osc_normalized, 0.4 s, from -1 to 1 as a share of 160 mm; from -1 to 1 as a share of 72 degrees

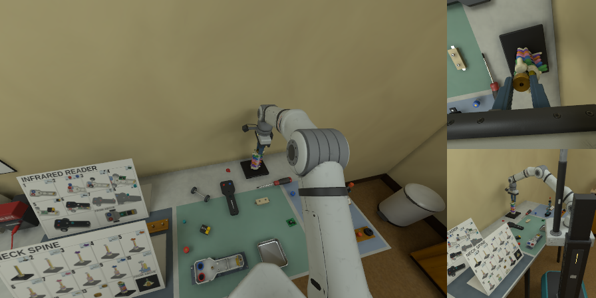R 493 540 182, 1 -1 -100, 57 82 0, 25. Base. Head 50 46. Camera -24 212 796, 45 53 -72, 77 -64 0

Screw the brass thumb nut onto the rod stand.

[0.002, 0.001, -0.002, 0.001, 0.004, 0.152, 0.27, 0.000, 0.000, 0.000, 0.000, 0.000]
